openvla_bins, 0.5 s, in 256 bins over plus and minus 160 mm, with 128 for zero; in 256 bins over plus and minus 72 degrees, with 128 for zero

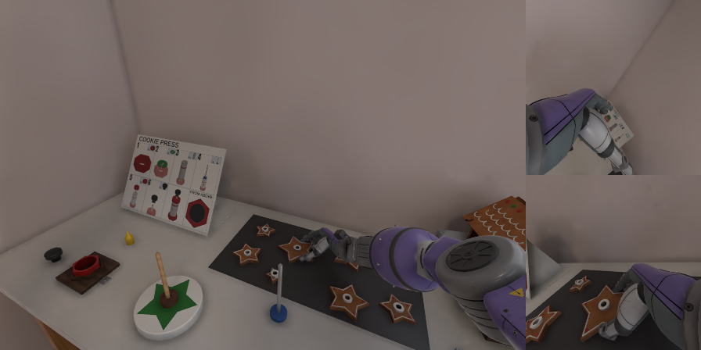R 125 227 753, -76 50 42, 21 -42 88, 41, tips 15 8 124, 15 84 125, 6 44 72, -10 40 63. L -314 -154 213, 64 8 76, 72 30 -63, 96, tips 15 12 123, 21 -106 124, 4 -106 125, -13 -107 122. Base. Camera 549, 0 -90 -44

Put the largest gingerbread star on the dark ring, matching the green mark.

121 95 111 129 126 128 70 128 130 128 128 126 128 128 128 124 128 128 125 128 128 128 128 128 128 255 128 128 128 128 128 128 128 128 128 128 128 128 128 128 128
